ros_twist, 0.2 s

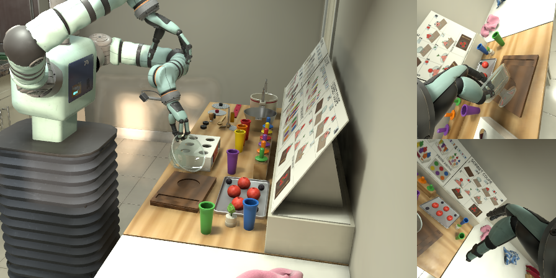R 480 -291 462, 0 0 -100, 100 0 0, 81, tips 13 -10 103, 18 89 104, 3 90 105. L 450 -72 160, -2 4 -100, -83 56 4, 0, tips 14 -35 102, 21 -46 105, 2 -46 105. Base. Camera 793 -1414 697, -17 92 -36, 98 19 3

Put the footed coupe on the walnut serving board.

right_twist: {linear: {x: 0.000, y: 0.002, z: 0.001}, angular: {x: 0.00, y: 0.00, z: 0.00}}
right_gripper: {position: 0.081}
right_thumb: {thumb_x: 0.000, thumb_y: 0.000, thumb_z: 0.000}
right_index: {index_x: 0.000, index_y: 0.000, index_z: 0.000}
right_middle: {middle_x: 0.000, middle_y: 0.000, middle_z: 0.000}
left_twist: {linear: {x: -0.004, y: -0.003, z: -0.048}, angular: {x: -0.26, y: -0.55, z: 0.00}}
left_gripper: {position: 0.000}
left_thumb: {thumb_x: 0.000, thumb_y: 0.000, thumb_z: 0.000}
left_index: {index_x: 0.000, index_y: 0.000, index_z: 0.000}
left_middle: {middle_x: 0.000, middle_y: 0.000, middle_z: 0.000}
cmd_vel: {linear: {x: 0.000, y: 0.000}, angular: {z: 0.00}}
